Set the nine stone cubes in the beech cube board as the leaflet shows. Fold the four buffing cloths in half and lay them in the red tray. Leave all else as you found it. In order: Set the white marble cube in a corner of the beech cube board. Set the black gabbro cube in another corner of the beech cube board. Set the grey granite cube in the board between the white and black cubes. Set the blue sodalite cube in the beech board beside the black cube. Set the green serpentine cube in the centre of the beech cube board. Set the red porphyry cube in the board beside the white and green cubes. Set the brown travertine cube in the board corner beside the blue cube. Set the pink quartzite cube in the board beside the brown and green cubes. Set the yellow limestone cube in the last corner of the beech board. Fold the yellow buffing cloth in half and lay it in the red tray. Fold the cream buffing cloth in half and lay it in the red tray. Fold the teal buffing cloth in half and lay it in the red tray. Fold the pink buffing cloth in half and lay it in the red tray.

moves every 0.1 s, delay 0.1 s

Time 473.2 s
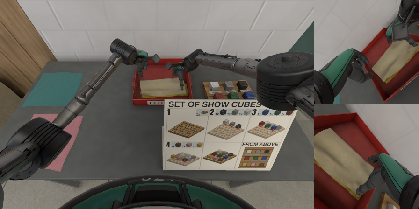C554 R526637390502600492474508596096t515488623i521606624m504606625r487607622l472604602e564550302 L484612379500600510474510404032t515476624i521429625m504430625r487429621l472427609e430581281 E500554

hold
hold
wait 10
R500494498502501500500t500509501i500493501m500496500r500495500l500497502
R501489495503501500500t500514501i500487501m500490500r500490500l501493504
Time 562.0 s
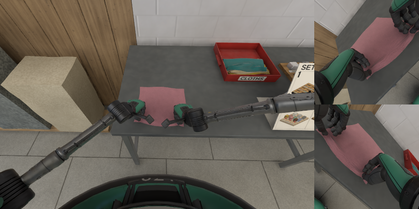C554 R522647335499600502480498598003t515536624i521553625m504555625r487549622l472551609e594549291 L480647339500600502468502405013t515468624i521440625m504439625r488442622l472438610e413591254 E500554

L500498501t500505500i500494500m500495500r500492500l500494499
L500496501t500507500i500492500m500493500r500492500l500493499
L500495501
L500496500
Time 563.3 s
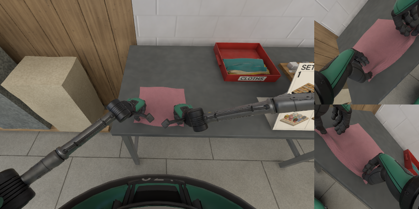C554 R522647335499600502480498598003t515536624i521553625m504555625r487549622l472551609e594549291 L481646340501600503468503405028t515475624i521431625m504432625r488431622l472430609e413591254 E500554

L500505501
L499505500
L500503500
hold
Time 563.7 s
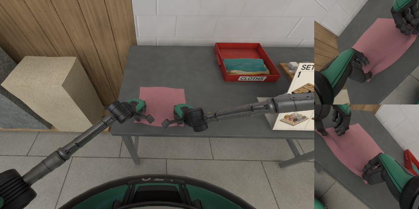C554 R522647335499600502481498598003t515536624i521553625m504555625r487549622l472551609e594549291 L481648340501600503468504405028t515474624i521431625m504432625r488431622l472430609e414591254 E500554

L500502501
hold
Lt500500501
Lt500498501i500502501m500503500r500503500l500503500
Lt500496500i500504500m500505500r500505500l500505500
L500502500t500494500i500505500m500505500l500505500
Lt500494500i500506500m500505500r500505500l500505500
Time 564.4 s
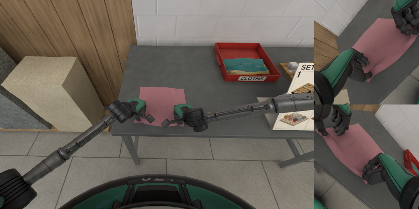C554 R522647335499600502481497598003t515536624i521553625m504555625r487549622l472551609e594549291 L481648340501600503468503405024t515474625i521434625m504435625r488435622l472433609e414591254 E500554

Lt501494500m500504500
Lt501494498i500502499m500502499r500506500l501506500
Lt501488497i500504499m500503499r500506500l501506500
Lt501494499i500502500m500501500r500504500l500503500
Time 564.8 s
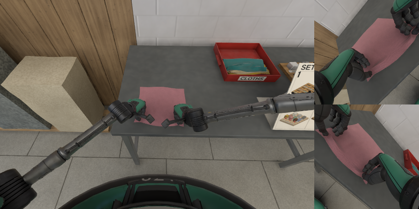C554 R522647335499600502481497598003t515536624i521553625m504555625r487549622l472551609e594549291 L481648340501600503468503405016t515470624i521439625m504440625r488441622l472439609e414591254 E500554

Lt501492499i500504500m500501500r500503500l500503500
Lt501492498i500504499m500502500
Li500504499r500502500
Lt500496499r500502500l500502500
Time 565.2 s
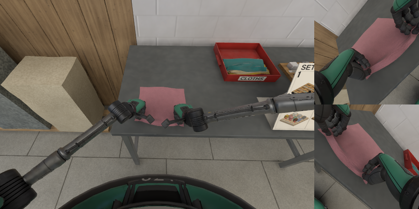C554 R522647335499600502481497598003t515536624i521553625m504555625r487549622l472551609e594549291 L481648340501600503468503405004t516462623i521444624m504442625r488445622l472443609e414591254 E500554

Lt500501500i501500500
Lt500502501i500499500
Lt500502501r500501500
Lt500503501i500499501
hold
Ll500501500
hold
Rt500502500i500499500 Lt499500500
Rt500506499i500497500m500498500 Lt500496499i500502499m500501500
R501502500t501508498i500496499m500498499 Lt500495499i500503499m500502500
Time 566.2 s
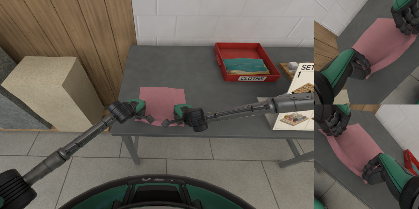C554 R522647335499600502480498598003t515536624i521553625m504555625r487549622l472551609e594549291 L481648340501600503468504405004t516462623i521444625m504443625r488447622l472446609e414591254 E500554

Rr500499500 Lt500495499r500501500
Rt500508498i500496498m500498499l500499500 L500501501i500503499
Lt500496499m500502499l500501500
Lr500501500
Rr500499500 Lt500495499
hold
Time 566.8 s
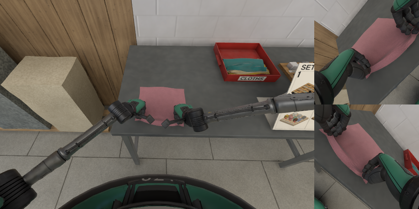C554 R522647335499600502480498598000t515538624i521552625m504553624r487548622l472550609e594549291 L481648340501600503468504405000t515460623i521445625m504446624r488449622l472447609e414591254 E500554

hold
Li499504499r500501500l500501500
hold
Lm500501500
Li500504499
Lt501495498
hold
Lr500501500
hold
R501501501 L500500501
L500499501
R500500501 L500499501
R500498500 L500498500
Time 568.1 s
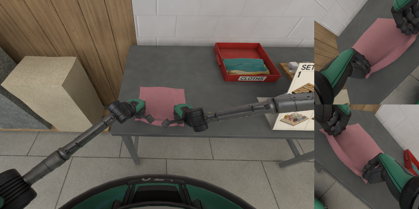C554 R522647334499600502480498598000t515538624i521552625m504553624r487547622l472550609e594548291 L481648340501600503468504405000t515459623i521446625m504446624r488450622l472448609e414591254 E500554

R500497500 L500497500
R500497500i499495499 L500496500
R501496500 L500495500
R501494500 L500494500
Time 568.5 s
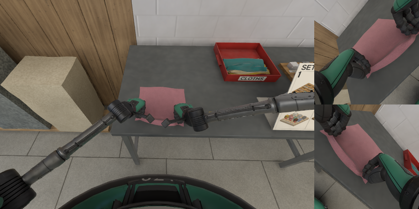C554 R522646334499600502480498598000t515539624i521552625m504552624r487547622l472550609e594548291 L481646340501600503468504405000t515458623i521446625m504447624r488450622l472448609e414591253 E500554

R500493500t501507498m501498500l501499500 L500493500
R500493500i500495498 L500493500
R500495500 L500495500
Ri500494498
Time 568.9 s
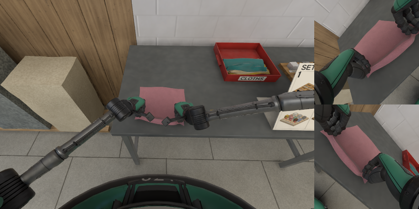C554 R522643334499600502480498598000t515539624i521552626m504553625r487547622l473549609e596547290 L481644340501600503468504405000t515458623i521446625m504447624r488450622l472448609e413591254 E500554

hold
hold
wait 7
R500492500500500499500 L500492499501500500500
R500483500501501499500 L500484499501501500500
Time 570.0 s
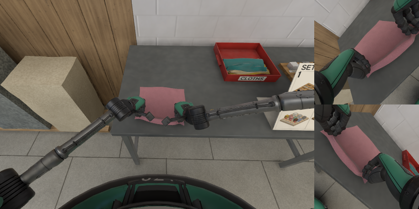C554 R522643334499600502480498598000t515539624i521552626m505553625r487547622l473549609e596546290 L481644340501600503468504405000t515458623i521446625m504447624r488450622l472448609e413591254 E500554

R499476500502502500500e504487501 L500477499501502501500
R499472501502502499500 L500472498502502501500
R500470502502502499500 L500470498502502500500
R500470502502501499500 L500470499502502500500
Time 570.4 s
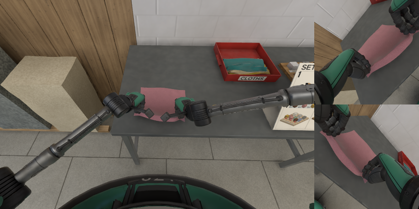C554 R522633335500600504483496598000t515539624i521552626m505553625r487547622l473549609e597541291 L481634339501600506466506406000t515458623i521446625m504447624r488450622l472448609e411589254 E500554

R500470501503500500500 L500470500502501500500
R500470502504499500500e507484497 L500470499503499500500
R500470502504499499500 L500470500504499500500
R500470502504499499500 L500470500504499500500
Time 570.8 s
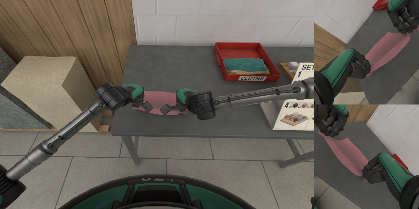C554 R522620335501600509483491598000t515539624i521552626m505552625r487547622l473549609e601535289 L480621339501600510466509407000t515458623i521446625m504447624r488450622l472448609e408588255 E500554

R500470503504499500500 L500470501504499500500
R500470504503499500500 L500470501504499500500e498495508
R500471504503499500500 L500471501503499500500
R500470505504499500500e504486496 L500471502503498500500
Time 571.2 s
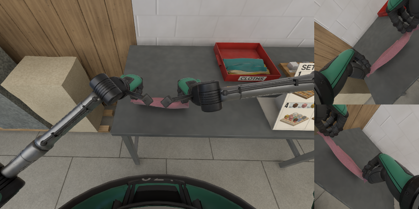C554 R522607337501599515481485597000t515539624i521552626m505552625r487547622l473549609e604530287 L480608340501599516467515407000t515458623i521446625m504447624r488450622l472448609e407586258 E500554

R500469506504499499500e505485496 L500469503504498499500
R500468507504499499500e504486496 L500467505504499499500
R500470508504499500500e503488496 L500469506504499500500
R500471509504499500500e504489496 L501470507504499500500
